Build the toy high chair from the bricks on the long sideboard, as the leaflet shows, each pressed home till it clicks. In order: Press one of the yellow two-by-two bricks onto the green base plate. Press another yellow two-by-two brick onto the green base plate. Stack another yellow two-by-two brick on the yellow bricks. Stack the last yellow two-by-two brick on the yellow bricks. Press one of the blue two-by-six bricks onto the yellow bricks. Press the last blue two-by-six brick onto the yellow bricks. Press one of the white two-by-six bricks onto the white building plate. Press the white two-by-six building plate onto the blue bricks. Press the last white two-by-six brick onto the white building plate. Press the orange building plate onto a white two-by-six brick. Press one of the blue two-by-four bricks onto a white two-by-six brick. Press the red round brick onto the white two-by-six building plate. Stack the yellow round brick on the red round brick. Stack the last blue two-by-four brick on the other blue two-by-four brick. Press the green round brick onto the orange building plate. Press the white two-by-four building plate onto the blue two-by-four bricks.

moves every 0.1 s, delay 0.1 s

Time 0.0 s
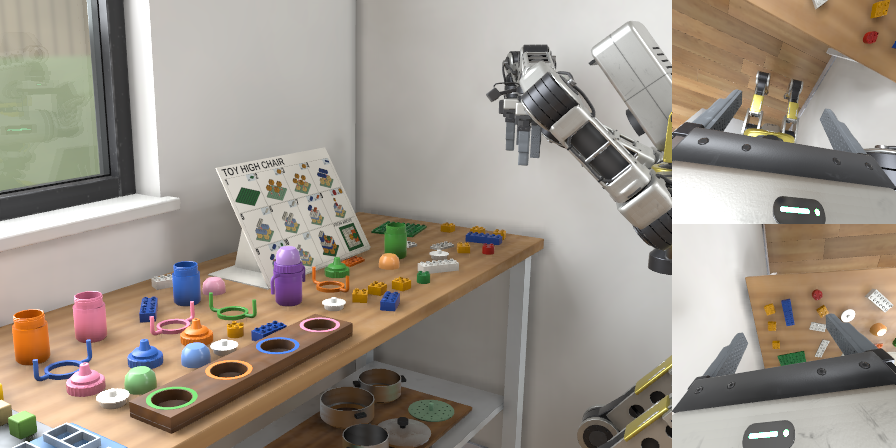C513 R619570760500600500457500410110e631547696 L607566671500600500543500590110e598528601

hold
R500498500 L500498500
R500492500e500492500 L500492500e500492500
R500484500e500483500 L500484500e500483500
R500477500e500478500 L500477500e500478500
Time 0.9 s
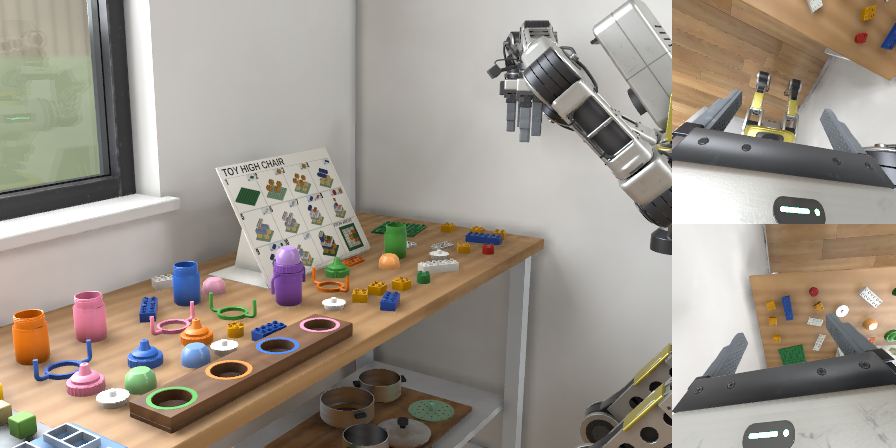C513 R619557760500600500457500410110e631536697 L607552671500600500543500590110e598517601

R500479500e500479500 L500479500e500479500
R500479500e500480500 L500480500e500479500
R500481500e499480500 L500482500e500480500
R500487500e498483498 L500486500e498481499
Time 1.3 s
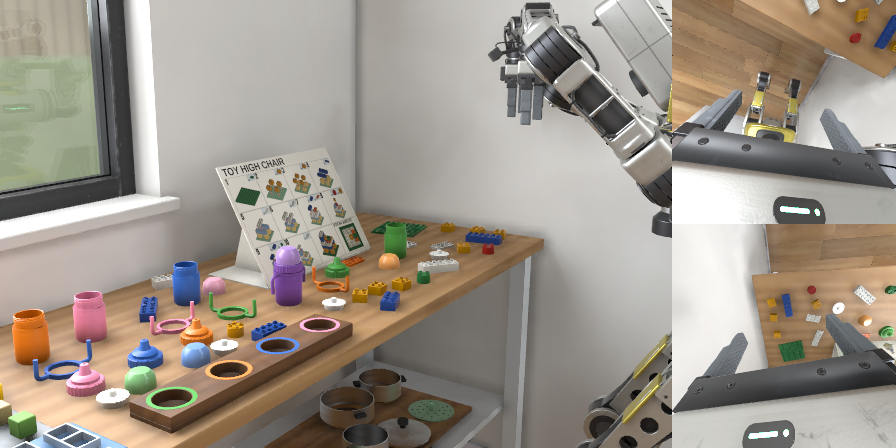C513 R619547760500600500457500410110e631527697 L607543671500600500543500590110e598507601

R500494500e498490498 Le498489499
hold
hold
hold
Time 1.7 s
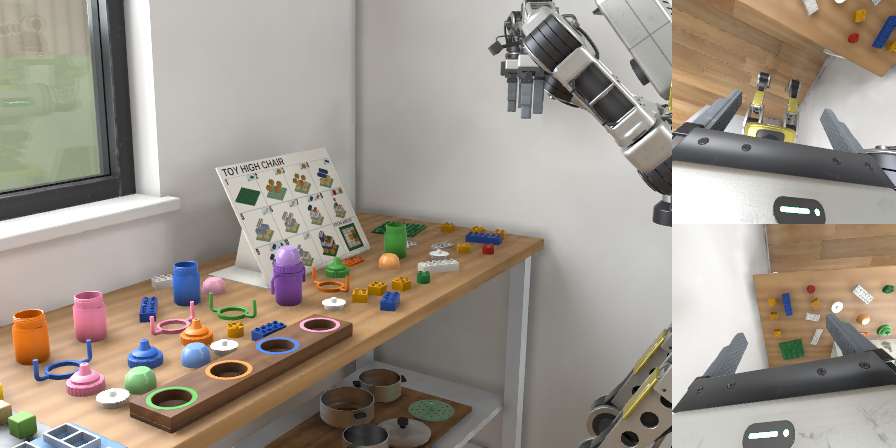C513 R619545760500600500457500410110e631522696 L607541671500600500543500590110e597502601

hold
L497507490500498500500
L493517479500495500500
L489525470500493500500
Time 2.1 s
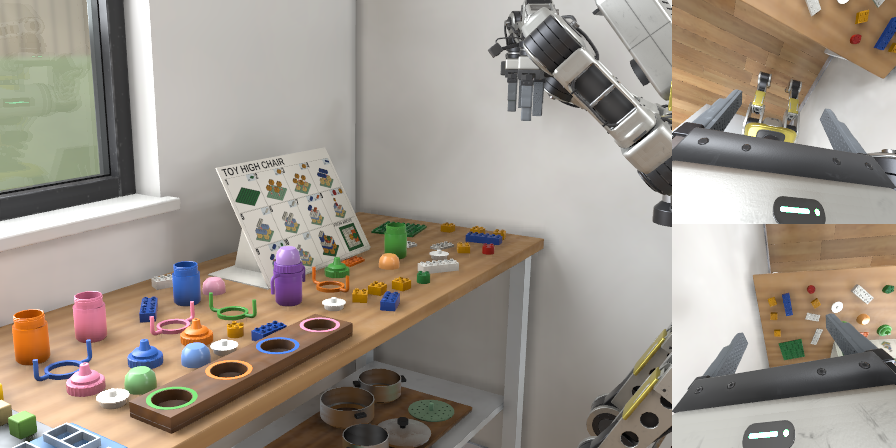C513 R619545760500600500457500410110e631522696 L606543668500600500541500591110e597503599

L487530465500492500500
L487532462500491500500e492514459
L487533461500491500500e495515459
L487532461500492500500e496518460
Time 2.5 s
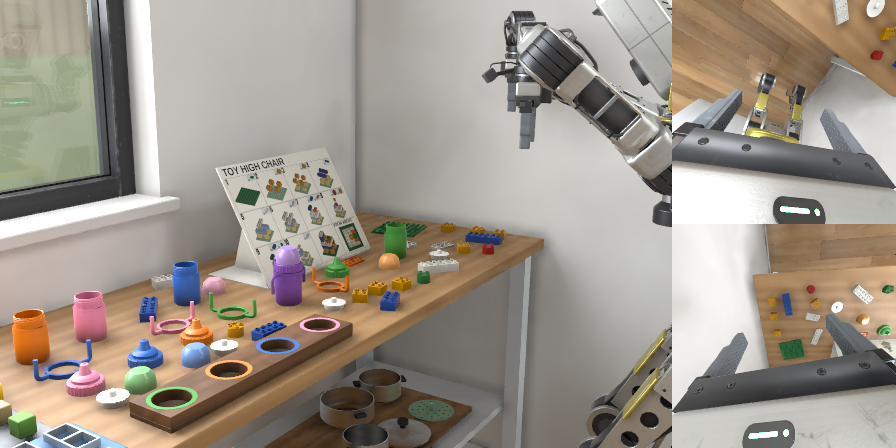C513 R619545760500600500457500410110e631522696 L601556653500600500529500596110e592509584

L487532461499492500500e497521460
L487532462499491500500e500522461
L487532462500491500500
L486532462500491500500
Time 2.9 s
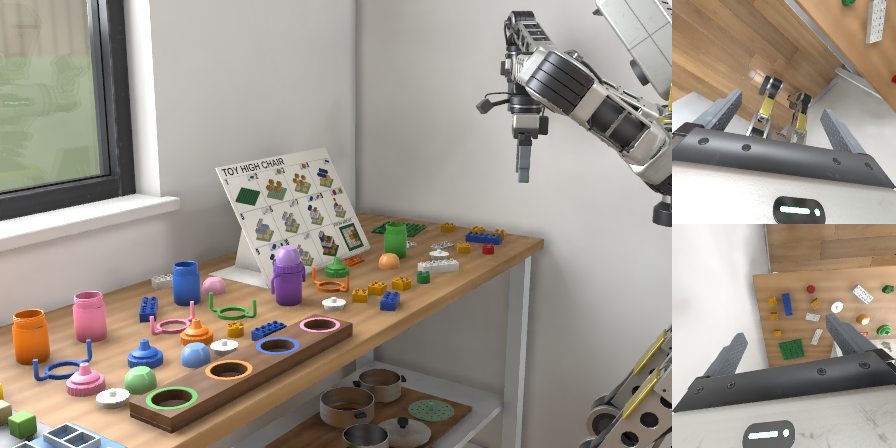C513 R619545760500600500457500410110e631522696 L595571636500600500517500599110e591517566

L486533461500491500500
L487533461499491500500
L487532462499492500500
L487531463500492500500
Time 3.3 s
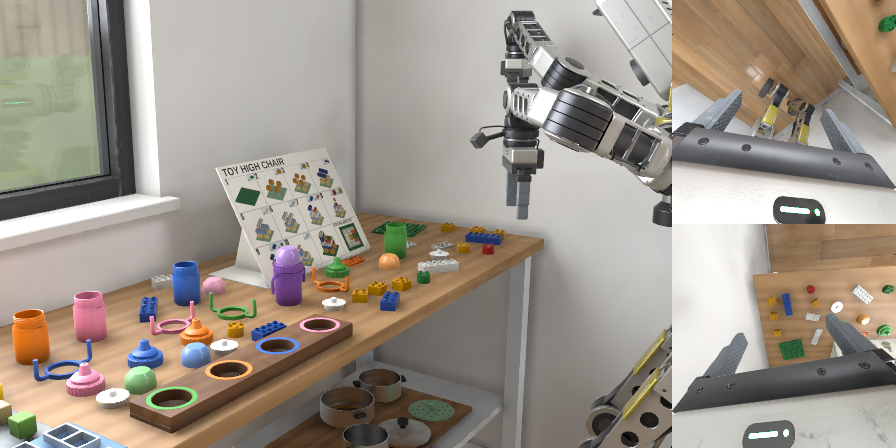C513 R619545760500600500457500410110e631522696 L589585619500600500503500600110e594531549

L489528466500492500500
L492522474499494500500
L494515483499496500500
L496507491
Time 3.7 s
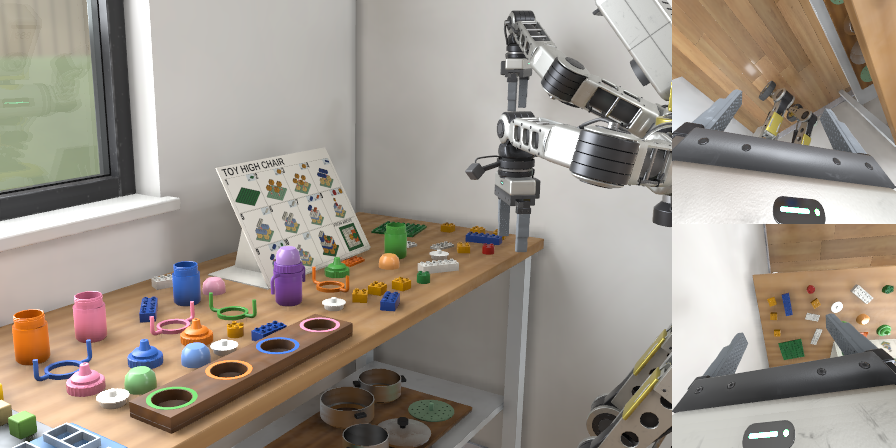C513 R619545760500600500457500410110e631522696 L584596606500600500493500600110e601543537

hold
hold
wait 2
B500500501
B500500510
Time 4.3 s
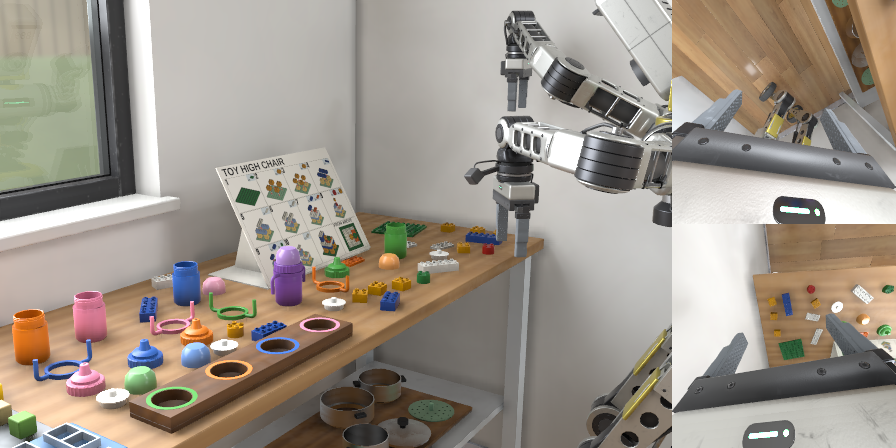C513 R619545760500600500457500410110e631522696 L584597605500600500492500600110e603545535

B500500526
R499500499 L500500499 B500500543
B500500556
R499500499 L501500499 B500500562
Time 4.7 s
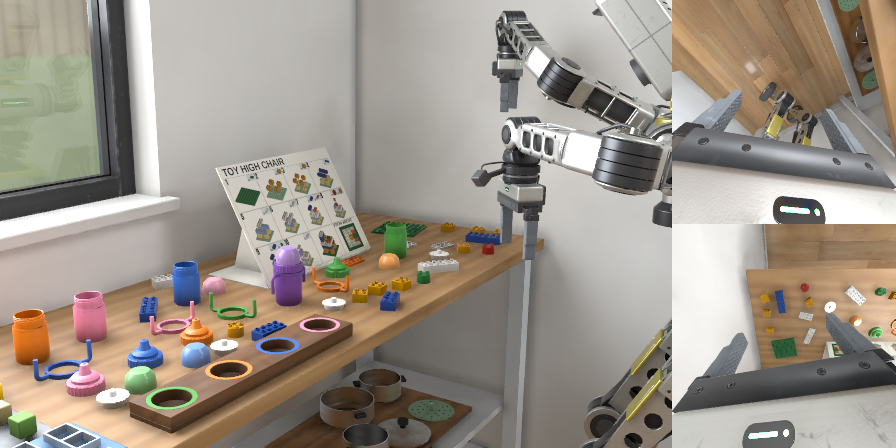C513 R610545755500600500464500407110e627522692 L586597597500600500485500599110e610545529

B500500562
B500500555
B500500543
B500500526
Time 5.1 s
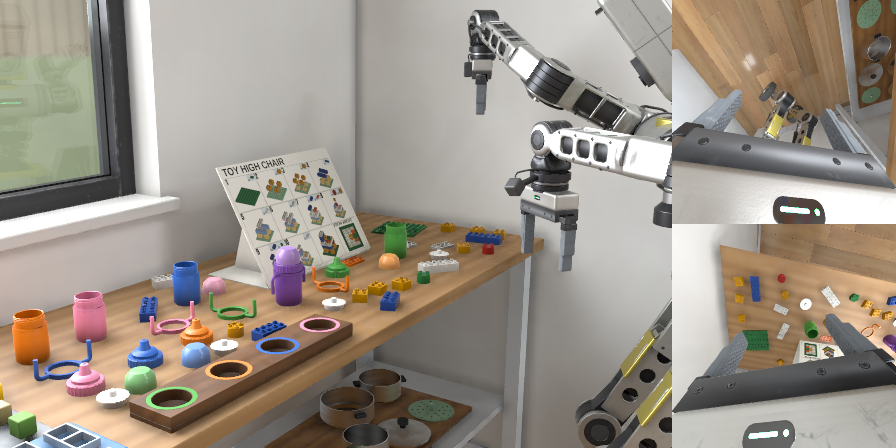C513 R590545739500600500481500402110e617522681 L595597580500600500467500595110e631545517

R501500501 L499500501 B502500510
R501500502 B510500507
L499500501 B522500515
R498501500 B536501526
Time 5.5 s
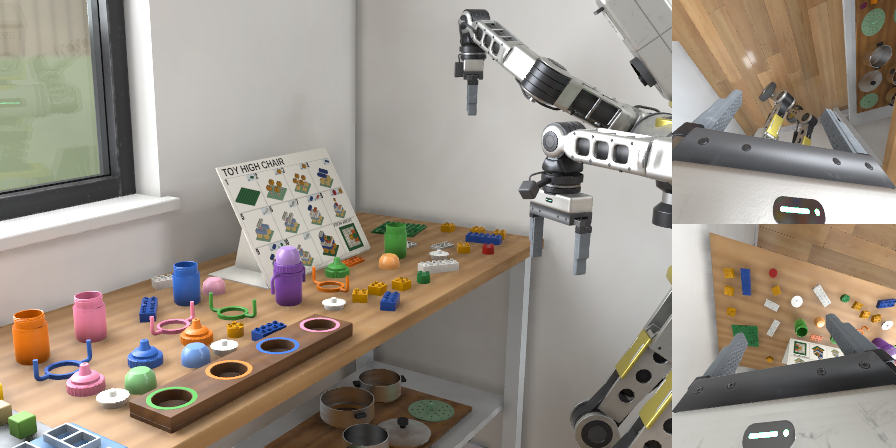C513 R584545734500600500486500401110e614522677 L597597576500600500462500593110e636545515

R497501499 B547502535
L499501499 B555502541
B560502545
B563502547
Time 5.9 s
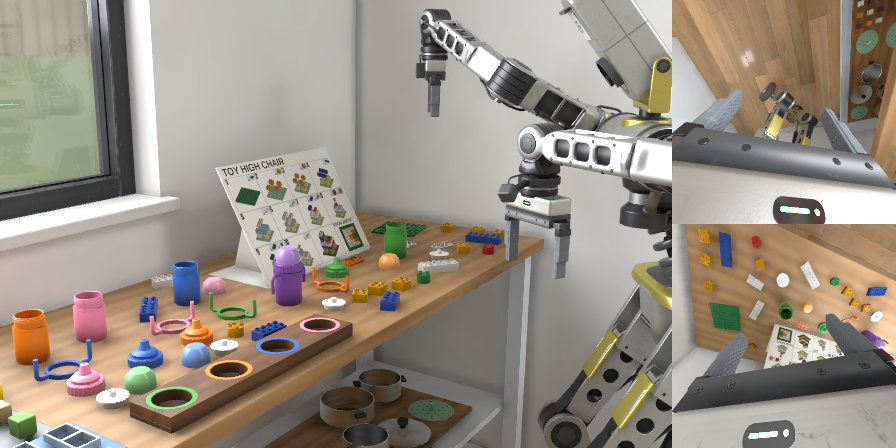C513 R555545726500600500496500400110e591522672 L584597569500600500453500589110e629545513

B562503546
R500500499 B557503543
L501500500 B550502538
B540501531
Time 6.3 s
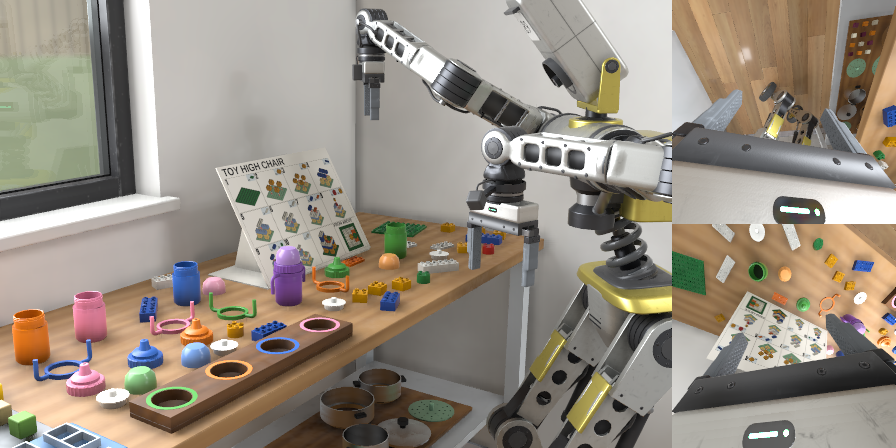C513 R517545709500600500510500401110e561522661 L568597558500600500442500581110e620545508

B529501522
B516500512
R502499501 L501499501
hold
